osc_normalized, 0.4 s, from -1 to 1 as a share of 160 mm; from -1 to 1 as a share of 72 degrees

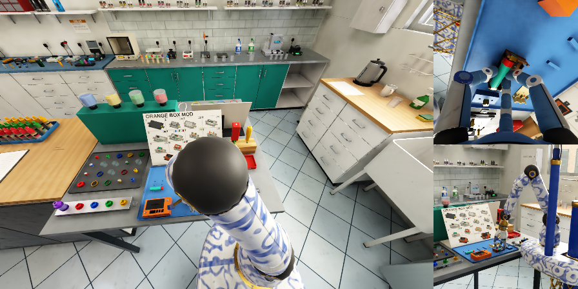R 314 228 27, 22 0 -98, 98 0 22, 10, tips 0 -24 146, 6 4 146, -6 4 147. Base. Camera 19 144 717, 68 -6 -73, -9 -100 0

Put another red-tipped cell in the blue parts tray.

[0.000, 0.001, 0.061, 0.000, 0.000, 0.000, 1.00, 0.000, 0.000, 0.000, 0.000, 0.000, 0.000, 0.000, 0.000, 0.000, 0.000, 0.000, 0.000]
